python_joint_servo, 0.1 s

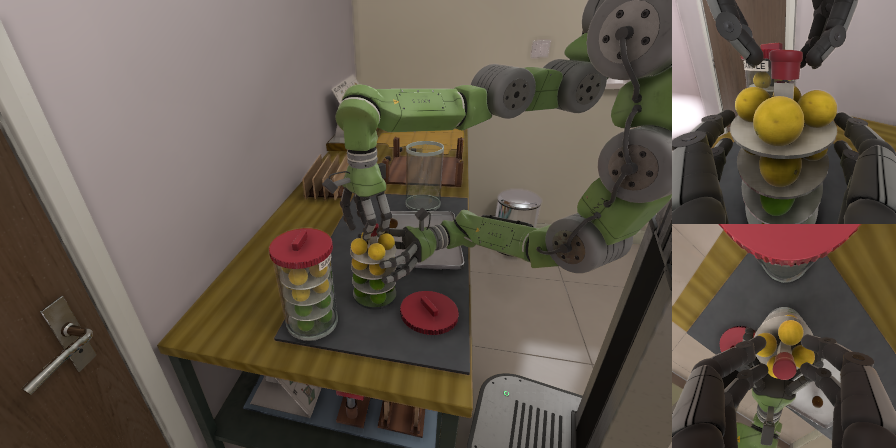R joints -45 39 43 16 139 120 -145, 494 217 212, 0 0 -100, 86 -51 0, 38, tips 18 -27 146, 18 27 147, -18 27 146, -18 -27 147. L joints -38 -17 25 66 59 101 -15, 484 200 127, 69 72 -3, 72 -69 0, 111, tips 18 64 147, 18 -63 147, -18 -71 147, -18 71 147. Torso joints 834. Base. Camera 184 861 632, 45 -74 -50, -88 -47 -8
right.servo_j([-0.789, 0.682, 0.746, 0.272, 2.419, 2.102, -2.535])
right.gripper.move(0.038)
right.move_thumb(0.018, -0.027, 0.146)
right.move_index(0.018, 0.027, 0.147)
right.move_middle(-0.018, 0.027, 0.146)
right.move_ring(-0.018, -0.027, 0.147)
left.servo_j([-0.666, -0.302, 0.437, 1.147, 1.025, 1.771, -0.263])
left.gripper.move(0.111)
left.move_thumb(0.018, 0.064, 0.147)
left.move_index(0.018, -0.063, 0.147)
left.move_middle(-0.018, -0.071, 0.147)
left.move_ring(-0.018, 0.071, 0.147)
torso.move(0.834)
base.move(0.000, 0.000, 0.000)

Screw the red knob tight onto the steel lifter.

right.move_ring(-0.018, -0.028, 0.146)
left.gripper.move(0.089)
left.move_thumb(0.018, 0.057, 0.147)
left.move_index(0.018, -0.057, 0.147)
left.move_middle(-0.018, -0.070, 0.147)
left.move_ring(-0.018, 0.070, 0.147)
